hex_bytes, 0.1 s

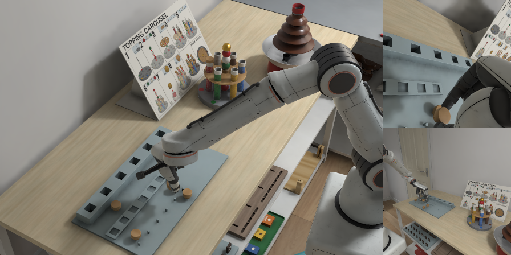R -54 1198 1136, 15 99 5, -37 1 93, 11, tips 21 44 176, 22 90 178, 9 63 89, -14 60 80, -31 59 72. Base. Camera 1290, 0 66 76, 100 0 0

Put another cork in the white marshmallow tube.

7518FA7DA80C7F2833FFF800800800800800800800800800800800800800800800800800800
